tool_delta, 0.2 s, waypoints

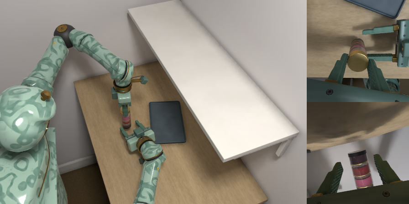R -92 979 754, -49 25 84, -86 0 -50, 62. L -109 890 778, -1 100 0, 16 1 -99, 39. Base. Camera 1033, 1 74 68, 100 -1 0

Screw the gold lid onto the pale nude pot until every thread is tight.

R502500526500500500500 L500499495500500500496 B500500500
